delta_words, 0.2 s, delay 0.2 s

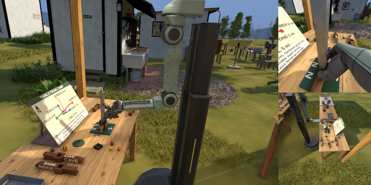R -246 660 1213, -56 83 6, 11 0 99, 27, tips 20 23 149, 20 84 150, 8 54 77, -13 51 69. Base. Camera 740, 2 33 94, 100 -5 0

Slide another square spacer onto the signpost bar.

R right 13 up 18 near 10 tipright 2 open 5t500496500i500506500m500499501r500500501 B500500500
